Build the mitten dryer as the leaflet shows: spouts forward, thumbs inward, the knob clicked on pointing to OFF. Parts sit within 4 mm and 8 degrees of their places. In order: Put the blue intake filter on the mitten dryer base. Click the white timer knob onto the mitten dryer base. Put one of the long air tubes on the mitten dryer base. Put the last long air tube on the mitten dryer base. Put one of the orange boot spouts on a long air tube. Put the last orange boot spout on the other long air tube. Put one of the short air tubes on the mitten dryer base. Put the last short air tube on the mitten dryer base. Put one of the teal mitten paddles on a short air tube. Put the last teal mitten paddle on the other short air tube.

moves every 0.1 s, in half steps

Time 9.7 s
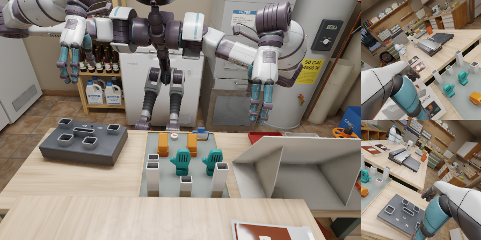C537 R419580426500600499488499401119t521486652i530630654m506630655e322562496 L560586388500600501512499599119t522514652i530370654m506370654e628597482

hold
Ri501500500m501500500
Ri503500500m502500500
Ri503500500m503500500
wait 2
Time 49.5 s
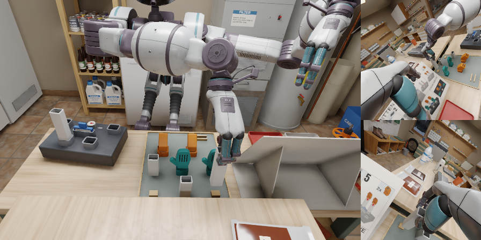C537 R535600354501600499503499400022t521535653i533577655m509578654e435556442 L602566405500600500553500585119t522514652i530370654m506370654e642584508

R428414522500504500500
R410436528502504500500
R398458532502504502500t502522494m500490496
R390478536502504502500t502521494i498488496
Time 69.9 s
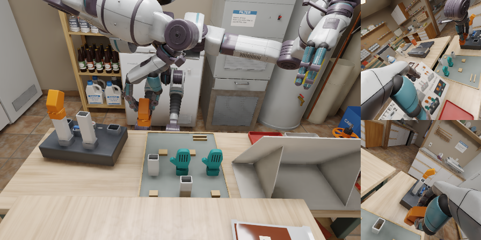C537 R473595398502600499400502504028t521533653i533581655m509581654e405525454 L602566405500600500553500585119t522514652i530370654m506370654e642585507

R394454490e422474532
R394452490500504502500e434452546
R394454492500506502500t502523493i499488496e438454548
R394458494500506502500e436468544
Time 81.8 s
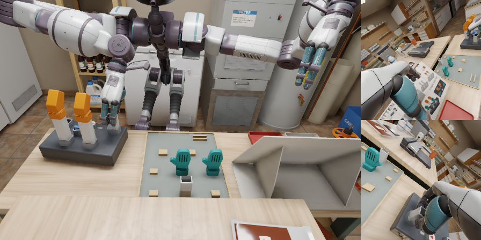C537 R444620411483599499488497401026t521534653i533581654m508581654e348544472 L602566405500600500553500585119t522514652i530370654m506370654e642584507

R500496500t500499500i500501500m500501500
R500486500t500495500i500505500m500505500
R502474498t500491500i500510500m500510500e500484506
R512456488498498498500t500491500m500510500e510474504
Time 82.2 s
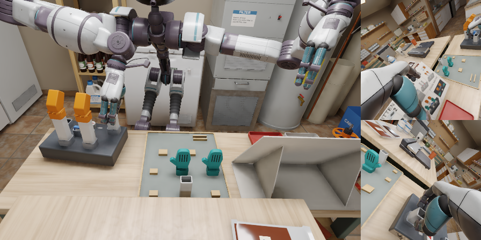C537 R445616411483599499488497401039t521528653i533588654m508588654e348543473 L602566405500600500553500585119t522514652i530370654m506370654e642584507

R528446474500498496500i501506500m501506500
R554456454500496494500
R574476436500496492500
R584496424500496490500
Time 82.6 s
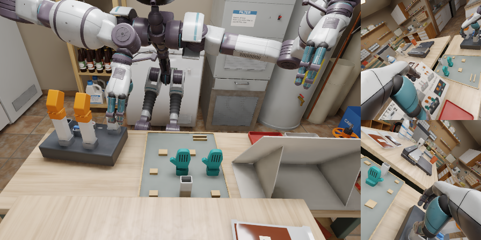C537 R456609401488599499491497400047t521524653i534592654m509592654e356539468 L602566405500600500553500585119t522514652i530370654m506370654e642584507

R584502422498496490500e566510450
R584508424498494488500e568514452
R584508426498494488500e568518454
R584510426498494488500
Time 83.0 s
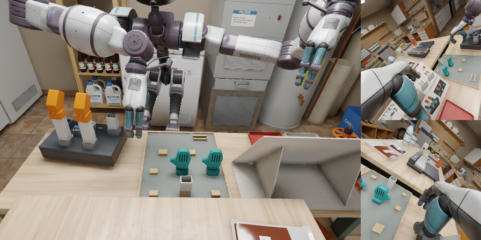C537 R474610386495600499494499400047t521524653i534592654m509592654e370542458 L602566405500600500553500585119t522514652i530370654m506370654e641585507

R586512424498496488500
R586514424498496490500
R584512424498494490500
R584514424496494488500
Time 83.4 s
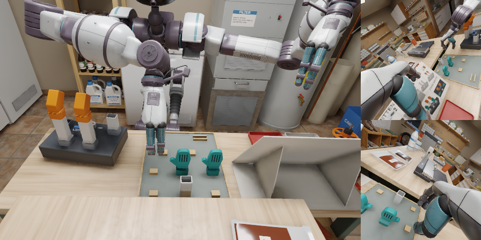C537 R491612370502600499498500400047t521524653i534592654m509592654e386548450 L602566405500600500553500585119t522514652i530370654m506370654e641585507

R582516426498496488500
R580522428498496488500e578536470
R576528430498496490500e576536474
R562536442496496492500e564536480
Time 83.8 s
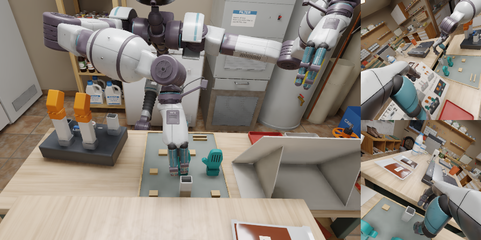C537 R508617356509600500500500400047t521524653i534592654m509592654e402555444 L602566405500600500553500585119t522514652i530370654m506370654e641585507

R546540460496496494500
R524534478
R508526492498500496500
R498514498
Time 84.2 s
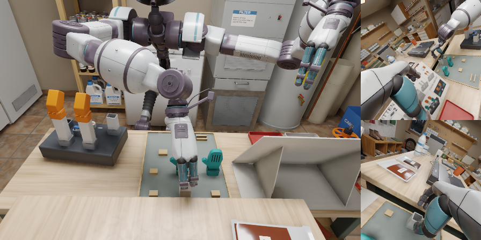C537 R512623352511599499501499400047t521524653i534592654m509592654e409560442 L602566405500600500553500585119t522514652i530370654m506370654e642584507

hold
R500502500
hold
hold
hold
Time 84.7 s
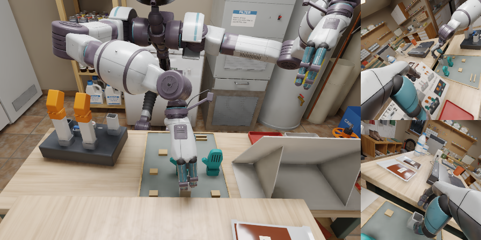C537 R512623352511599499501499400047t521524653i534592654m509592654e408561441 L602566405500600500553500585119t522514652i530370654m506370654e642584507

R498524500500498502500t500501500i500499500m500499500
R498544500t500505500i500495500m500495500
R498548500500498500500t500508500i500492500m500492500
R500530498t500511500i500490500m500490500
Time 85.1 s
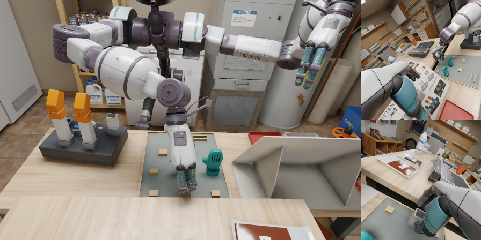C537 R512630352511599499503499400038t521528653i534587654m509587654e408564441 L602566405500600500553500585119t522514652i530370654m506370654e642584507

R500516500t500510500i500489500m500489500
Rt500509500i500495500m500495500
Rt500497500i499500500m500499500
Rt501509497i499495498m499495497
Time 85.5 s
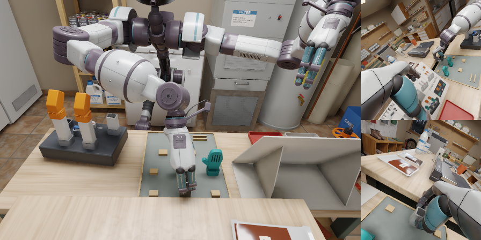C537 R512632352511599499503499400025t521535653i534581655m509581655e408566441 L602566405500600500553500585119t522514652i530370654m506370654e642584507

Rt503522493i498488496m499489495
Rt504532489i498484495m499485494
hold
R500492500i498484495m499485494
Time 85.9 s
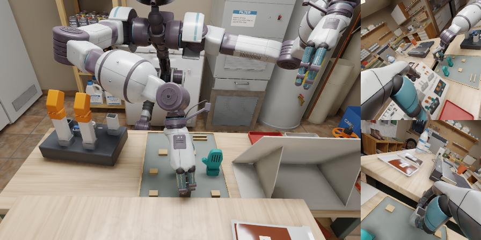C537 R512632352511599499503499400022t521537652i533579654m509579654e408566441 L602566405500600500553500585119t522514652i530370654m506370654e642584507

R500480500t503530489
R498456502
R494430506
R482408518
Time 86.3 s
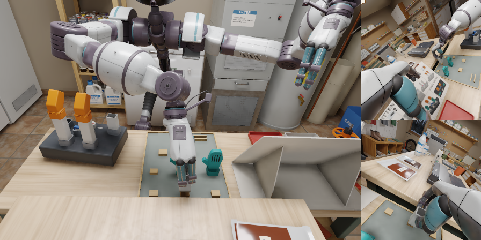C537 R511622353511599499503498400021t521537652i533579654m509579654e407562442 L602566405500600500553500585119t522514652i530370654m506370654e642584507

R468400536
R454406554500502500500
R444414564
R436428572502502500500e420446536
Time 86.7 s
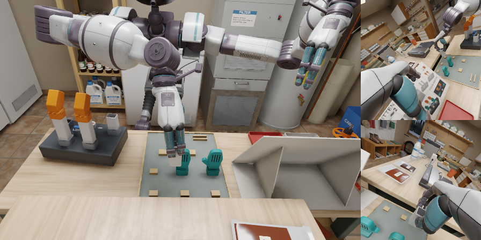C537 R502604364511599498502497400021t521537652i533579654m509579654e395551446 L602566405500600500553500585119t522514652i530370654m506370654e642584507

R432436576502502502500
R428444578502504502500
R424448580
R420454580504502500500t502529490m499486494
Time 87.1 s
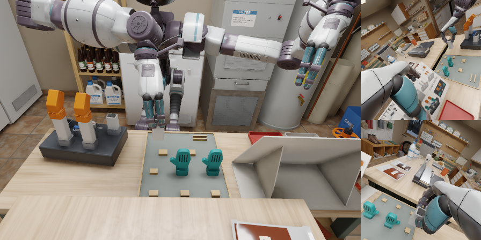C537 R487592380511599497500497400021t521537652i533579654m509579654e378542455 L602566405500600500553500585119t522514652i530370654m506370654e642585507

R416458580504502500500
R416458578504504500500e416476558
R414456574e418474564
R412456570502504502500
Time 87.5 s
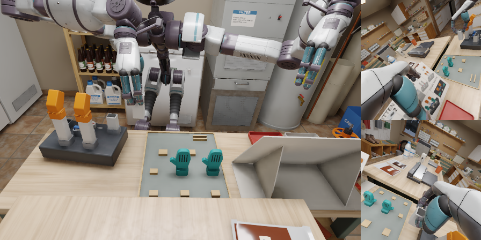C537 R470584395511599497497498400021t521537652i533579654m508579654e360537466 L602566405500600500553500585119t522514652i530370654m506370654e642584507

R408456566
R404454560504504500500
R402452556504504500500e422512568
R400454550e428526562
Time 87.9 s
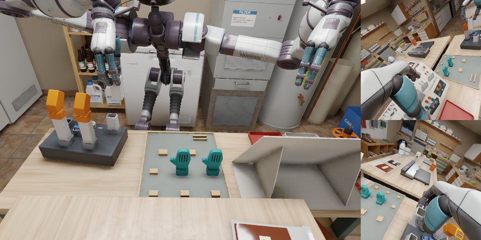C537 R451574407511599497495498400021t521537652i533579654m508579654e343537480 L602566405500600500553500585119t522514652i530370654m506370654e642585507

R398452544502504502500
R396452536
R394450530502504500500e444522566
R390454524502504500500e444540560
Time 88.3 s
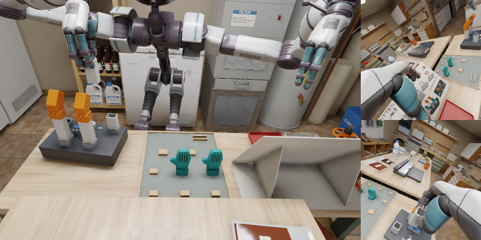C537 R430564414511599497492498400021t521537652i533579654m508579654e330542494 L602566405500600500553500585119t522514652i530370654m506370654e642584507

R386460518502504500500e450534562
R386484512502504502500
R388514510502504502500
R402552508
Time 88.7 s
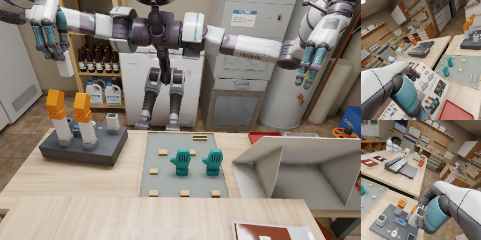C537 R407563417511599497490498401021t521537652i533579654m508579654e319550507 L602566405500600500553500585119t522514652i530370654m506370654e642584507

R422584504502502500500
R444604502e468552552
R462614502500502500500e474544548
R476616502
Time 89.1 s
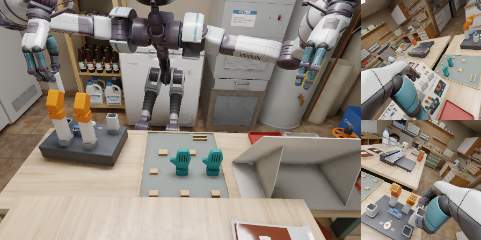C537 R396584417511599498489499401021t521537652i533579654m508579654e312560519 L602566405500600500553500585119t522514652i530370654m506370654e641585507

R486616502
R490610502
R494594500
R498568500
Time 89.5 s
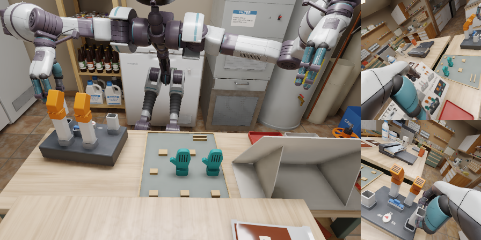C537 R395605417511599498488499401021t521537652i533579654m508579654e309569523 L602566405500600500553500585119t522514652i530370654m506370654e641585507

R500544502
R500524502
R500512500
R500506500
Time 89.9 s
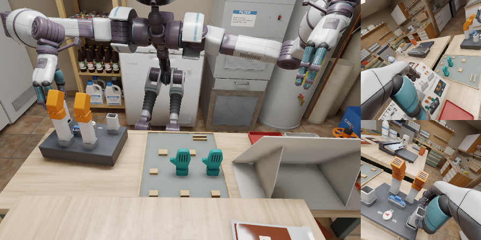C537 R395610417511599497488499401021t521537652i533579654m508579654e309572524 L602566405500600500553500585119t522514652i530370654m506370654e641585507

R500504500
hold
hold
hold
R500504500e500492500
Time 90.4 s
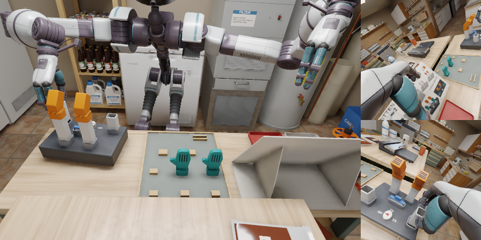C537 R395610417511599497488499401021t521537652i533579654m508579654e309572524 L602566405500600500553500585119t522514652i530370654m506370654e641585507

R500506500498502500500
R500508502
R500508502
R500512500
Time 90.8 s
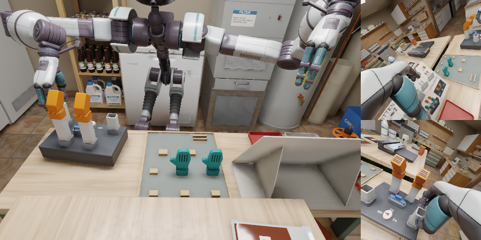C537 R395612417511599496487498401021t521537652i533579654m508579654e309571525 L602566405500600500553500585119t522514652i530370654m506370654e641585507

R500514498
R500522500
R500526500
R500528502
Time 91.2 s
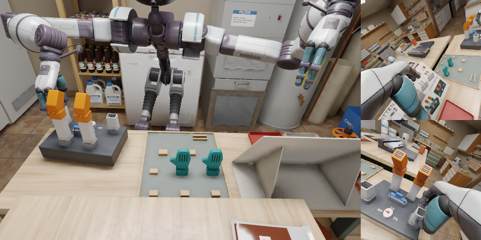C537 R395616417511599497487498401021t521537652i533579654m508579654e308573525 L602566405500600500553500585119t522514652i530370654m506370654e641585507

R500522500
R500514500
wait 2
R500504500t501515496i499493498m500493498
Rt500499500i500499500m500499500
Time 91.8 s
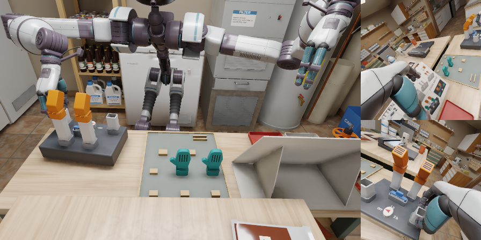C537 R395618417511599496487498401022t521536652i533579654m509579654e308574525 L602566405500600500553500585119t522514652i530370654m506370654e641585507

Ri500501500m500501500
hold
R500502500t500501500i500501500m500501500
R500496500t500499500i500501500m500501500
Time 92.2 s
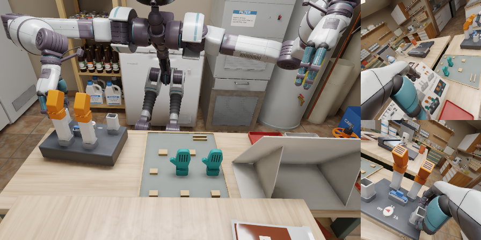C537 R395619417511599496487498401026t520534653i533581654m509581654e308574525 L602566405500600500553500585119t522514652i530370654m506370654e641585507

R500486500t500496500i500505500m500505500
R500472500t501491500i500510500m500510500
R500446500t501489500i500511500m500511500
R502422500t501492500
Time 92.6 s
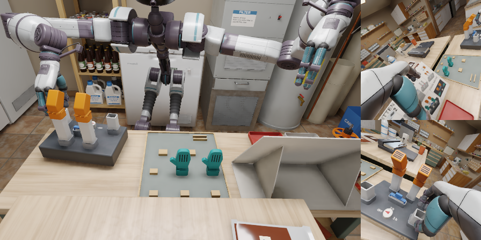C537 R395613417511599497487498401043t521526653i533590654m509590654e308572525 L602566405500600500553500585119t522514652i530370654m506370654e641585507

R504400498e508462488
R506390496e510456482
R508384496e514454476
R510386496502498502500e516458470
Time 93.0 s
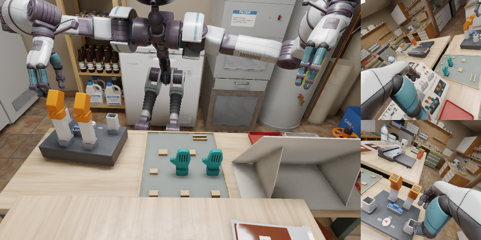C537 R396592417511599496487498401050t521523653i533593654m509593654e310565522 L602566405500600500553500585119t522514652i530370654m506370654e642584507

R516386492e518454466
R520386490e526448458
R530390488500500502500e532446450
R542396484500500504500e538444442
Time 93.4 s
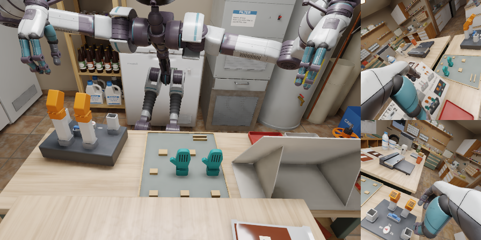C537 R400569415510599497488498401050t521522653i533593654m509593654e315555514 L602566405500600500553500585119t522514652i530370654m506370654e641585507

R560408476500498506500e546440434
R576426472500496506500e556440426
R594464466500496508500e560450422
R602498464500496508500e562460422
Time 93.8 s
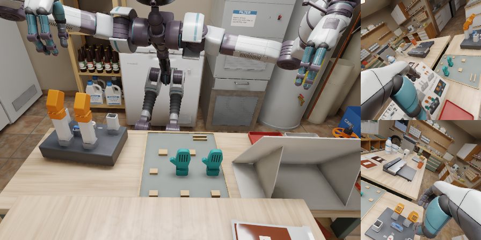C537 R414554410506600497490498400050t521522653i533593654m509593654e325543500 L602566405500600500553500585119t522514652i530370654m506370654e641585507

R602532462500496508500
R598546464500496506500
R596556466500498506500
R596558466498498506500e562494432
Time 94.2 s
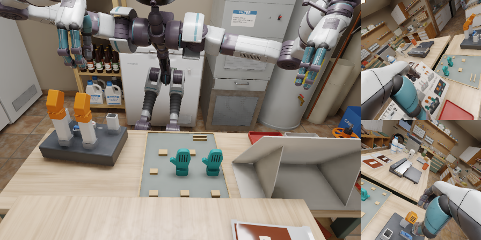C537 R434562403501600498493498400050t521522653i533593654m509593654e338540484 L602566405500600500553500585119t522514652i530370654m506370654e641585507

R596558466498496506500e564494436
R596556468498496506500
R596558468500496506500
R596558466500496506500
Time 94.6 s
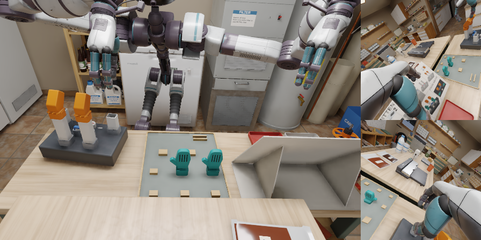C537 R453573396496600498495498400050t521522653i533593654m509593654e353540471 L602566405500600500553500585119t522514652i530370654m506370654e641585507

R594558466498496506500
R596558468498496506500e580508444
R596554468498496506500e586508446
R596556466498496506500e588508450
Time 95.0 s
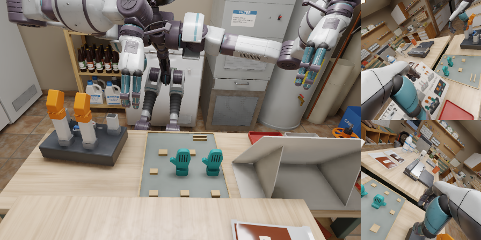C537 R472585390492600498498498400050t521522653i533593654m509593654e370541459 L602566405500600500553500585119t522514652i530370654m506370654e641585507

R594558466498496506500
R594560466498496506500
R594560468498496506500
R592562468498496504500
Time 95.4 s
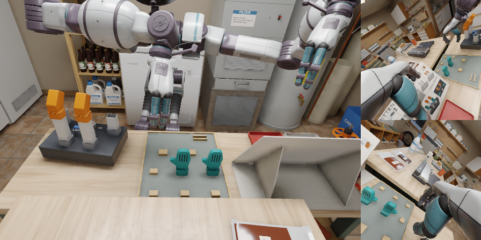C537 R492597383487599498500498400050t521522653i533593654m509593654e389544449 L602566405500600500553500585119t522514652i530370654m506370654e641585507

R588564470498496504500
R580566472498496504500
R564564476498498504500
R544556482498498502500
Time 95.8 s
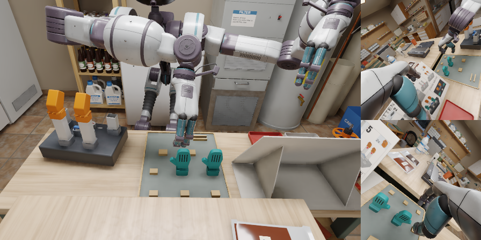C537 R508610377484599498503498400050t521522653i533593654m509593654e407551444 L602566405500600500553500585119t522514652i530370654m506370654e641585507

R522542490
R506526498
R500512500
R498506500498500500500
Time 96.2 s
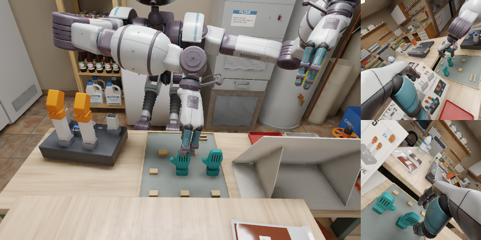C537 R511616376483599497503497400050t521522653i533593654m509593654e410554443 L602566405500600500553500585119t522514652i530370654m506370654e641585507

hold
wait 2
R500500500
hold
R500516500t500504500i500497500m500497500
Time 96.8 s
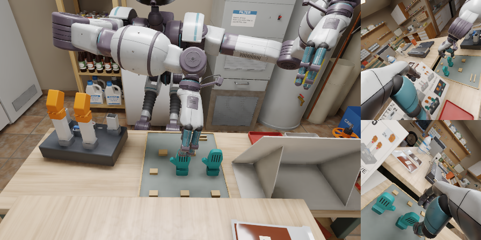C537 R511616376483599496503497400050t521522653i533593654m509593654e410554443 L602566405500600500553500585119t522514652i530370654m506370654e641585507

R500542502t500507500i500494500m500493500
R500558502t500510500i500491500m500490500
R500548502t500510500i500489500m500489500
R500530500t500509500i500489500m500489500
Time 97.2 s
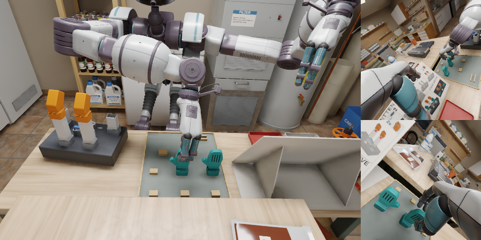C537 R511625376483599496503497400031t522532653i533584655m509583654e410559442 L602566405500600500553500585119t522514652i530370654m506370654e641585507

Rt500508500i500489500m500489500
Rt500509500i500495500m500495500
Rt500508501i500495500m500495500
R500500500t500502499i500497499m500497499
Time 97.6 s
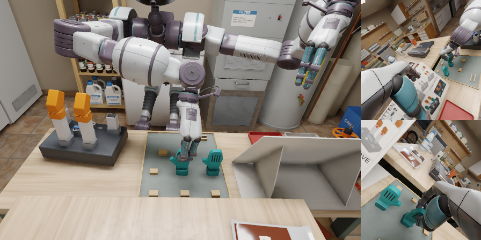C537 R511627376483599496503497400013t522541653i534575655m509574655e410560442 L602566405500600500553500585119t522514652i530370654m506370654e641585507

Rt501513495i499490497m500491496
Rt503524489i498486494m499486493
R500498500t503523491i498489495m499489494
R500488500t503526490i497487495m499486494
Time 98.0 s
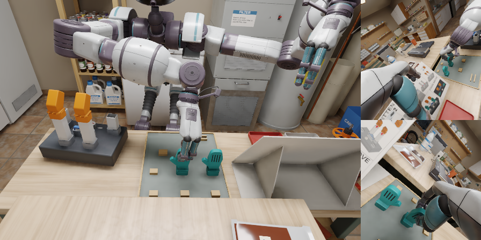C537 R511627376483599496503497400010t522541652i534572654m509572654e410560442 L602566405500600500553500585119t522514652i530370654m506370654e641585507

R498472502t503528489i497485495m499485494
R486452514t503529489
R472436532500502500500
R450432552500504500500t503527490i498486495m499487494
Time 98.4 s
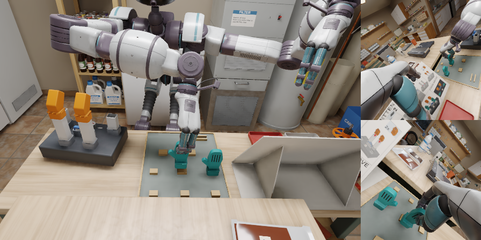C537 R508619379483599496503497400010t522541652i533572654m509571654e407555443 L602566405500600500553500585119t522514652i530370654m506370654e641585507

R436436564502504500500t503525491i498488495m499488494
R424446572502504500500t502523492i498489496m499489495
R420448572502506500500t502521493i498490496m499490495
R416454570502506502500t502520494i498490497
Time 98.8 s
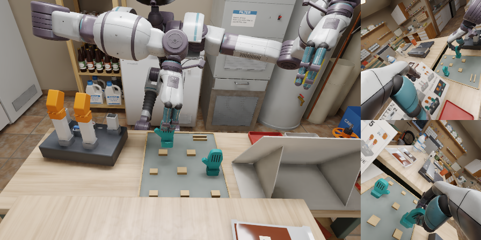C537 R494607393484599496500496400010t522541652i534572654m509571654e391547448 L602566405500600500553500585119t522514652i530370654m506370654e642585507

R412452564502506502500t502519494i498491497
R408452558502506502500m499491496
R404452550504506500500t502518494e412474550
R400454542504506500500e412474556
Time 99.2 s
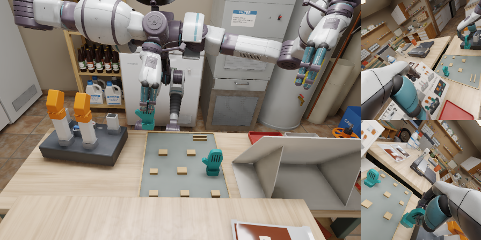C537 R476598405484599496496496400010t522541653i533572654m510571654e373542457 L602566405500600500553500585119t522514652i530370654m506370654e642584507

R396454534502506502500
R394458524502508502500
R394464516502508502500
R406480510
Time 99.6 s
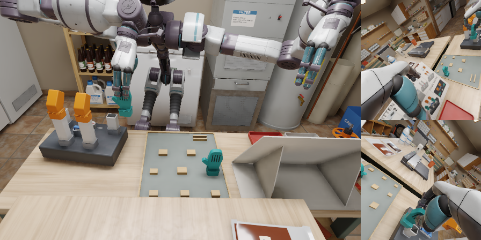C537 R455589410483599497492496400010t522541653i533572654m510571654e355539469 L602566405500600500553500585119t522514652i530370654m506370654e642584507

R424496506502504500500
R456510502
R480516500
R498516500
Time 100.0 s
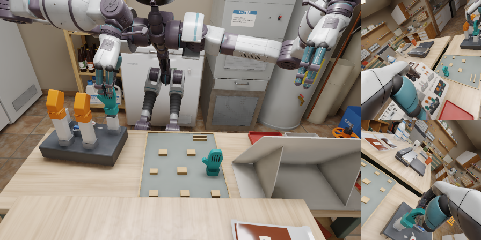C537 R444590411484599498490497401010t522541653i533572654m510571654e346542475 L602566405500600500553500585119t522514652i530370654m506370654e642584507

R500510500
R500506500500500502500
hold
R500502500
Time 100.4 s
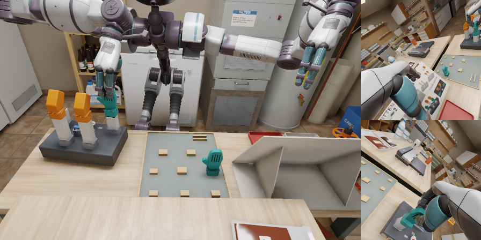C537 R444592411483598499490497401010t522541653i533572654m510571654e346543475 L602566405500600500553500585119t522514652i530370654m506370654e642584507

hold
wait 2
R500502500
R500504500498498500500
R500506500
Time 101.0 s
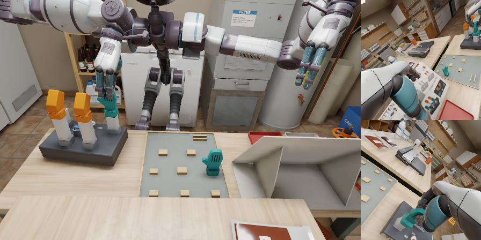C537 R444592411483598498490496401010t522541653i533572654m510571654e346543475 L602566405500600500553500585119t522514652i530370654m506370654e641585507

R500508500
R500512500
R500516500
R500518500e500500500
